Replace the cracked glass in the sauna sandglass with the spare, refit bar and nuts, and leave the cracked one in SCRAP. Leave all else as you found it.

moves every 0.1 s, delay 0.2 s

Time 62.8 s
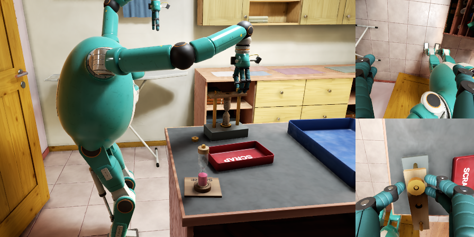C520 R565572543500600500510500400032t500475645i512524646m488524646e503532504 L468515685500600501517501401126t500575645i512426647m488426647e401484704

hold
hold
Rt500503500i500496500m500496500
R500501500500499500500i500495500
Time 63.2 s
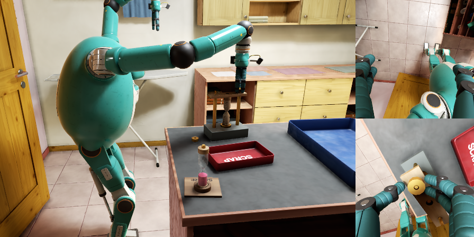C520 R565572543501600500478500402032t500475645i512524646m488524646e503532505 L468515685500600501517501401126t500575645i512426647m488426647e401484703

R500501500500496501500t500504500m500495500
R500501500500487501500t500504500i500495500m500495500
R500500500501476500500t500504501i500500501
R499500501501465500500t500503499i500496499m500497499
R499500501500459500500t500512495i500489496m500490496
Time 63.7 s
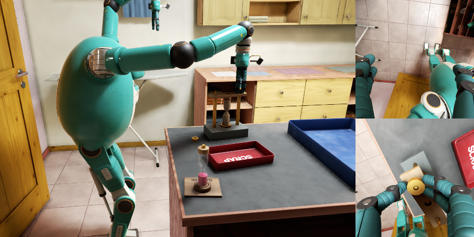C520 R565572543500600500491500400023t500479645i512520647m488520647e503532505 L468515685500600501517501401126t500575645i512426647m488426647e401484703

R500500500500456500500t500517493i500484494m500486495
R500499500500454500500t500514494i500487495m500488496
R500499500500454499500t500516493i500486495m500487495
R500499500500455499500
